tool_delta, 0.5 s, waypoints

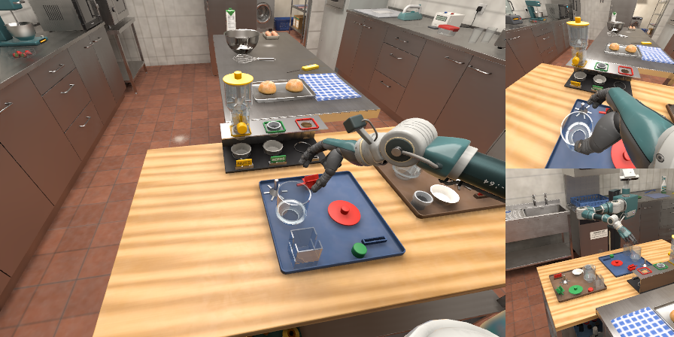R 141 393 433, -54 84 -6, -11 0 99, 76, tips 15 1 125, 24 92 125, 7 92 126, -10 40 66, -21 39 60. Base. Head -30 41. Camera 578, 0 66 76, 100 0 0

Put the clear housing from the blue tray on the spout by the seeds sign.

R502392537501501499499t501501500i500499500m500500500r500500500l500501499 B501500500
